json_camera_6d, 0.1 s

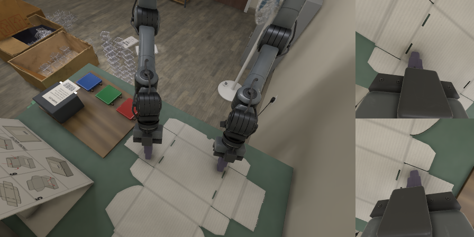R -108 133 608, -9 86 51, -100 -7 -6, 0. L 157 178 607, -14 80 58, -98 -19 2, 0. Base. Camera 1457, 8 -52 -85
{"right": {"position": [-0.108, 0.133, 0.608], "rotation": [0.015, 0.511, -0.859, -0.996, -0.070, -0.059], "gripper": 0.000}, "left": {"position": [0.157, 0.178, 0.607], "rotation": [-0.124, 0.566, -0.815, -0.982, -0.185, 0.020], "gripper": 0.000}, "base": [0.000, 0.000, 0.000]}

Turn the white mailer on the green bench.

{"right": {"position": [-0.095, 0.147, 0.608], "rotation": [0.013, 0.511, -0.860, -0.996, -0.068, -0.055], "gripper": 0.000}, "left": {"position": [0.173, 0.153, 0.635], "rotation": [-0.130, 0.584, -0.801, -0.983, -0.182, 0.026], "gripper": 0.000}, "base": [0.000, 0.000, 0.000]}
